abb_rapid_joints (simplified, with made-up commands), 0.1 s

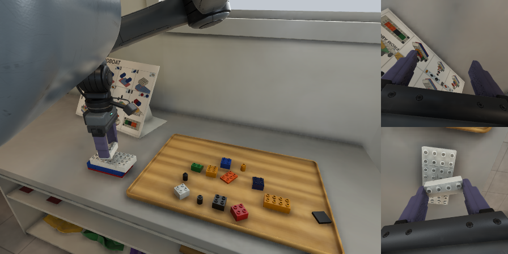R joints 79 12 -108 97 -72 -13 92, 387 -17 97, 0 0 -100, -99 12 0, 62. L joints 43 -10 -3 66 -16 -110 24, 631 113 210, 0 0 -100, 0 100 0, 94. Torso joints 684. Base. Camera -158 -197 451, 87 -10 -47, -11 -99 2
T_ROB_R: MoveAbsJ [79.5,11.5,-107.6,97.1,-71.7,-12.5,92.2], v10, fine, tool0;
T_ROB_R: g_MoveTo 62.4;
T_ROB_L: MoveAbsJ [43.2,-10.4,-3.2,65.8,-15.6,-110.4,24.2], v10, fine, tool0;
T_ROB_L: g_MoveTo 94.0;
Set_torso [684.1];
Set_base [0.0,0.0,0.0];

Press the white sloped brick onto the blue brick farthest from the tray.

T_ROB_R: MoveAbsJ [78.6,5.4,-105.4,87.1,-73.1,-10.6,97.5], v400, fine, tool0;
T_ROB_R: g_MoveTo 49.4;
T_ROB_L: MoveAbsJ [43.1,-10.4,-3.2,65.8,-15.6,-110.4,24.2], v10, fine, tool0;
